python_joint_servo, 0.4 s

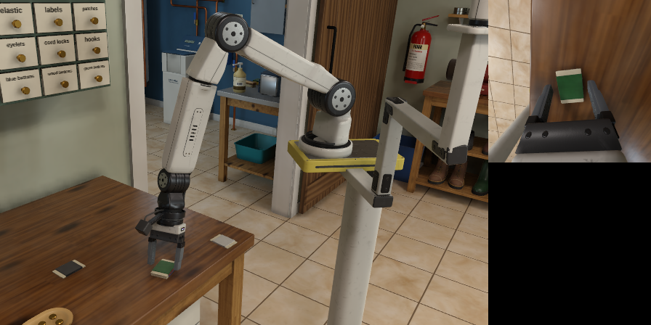R joints -13 57 108 74 14 -122, 523 142 805, 13 27 -95, 89 -46 -1, 55. Camera 529 1030 1401, -19 -91 -37, -98 18 5
arm.servo_j([-0.231, 0.994, 1.884, 1.297, 0.241, -2.122])
arm.gripper.move(0.055)

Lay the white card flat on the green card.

arm.servo_j([-0.234, 0.876, 2.005, 0.895, 0.197, -1.655])
arm.gripper.move(0.068)
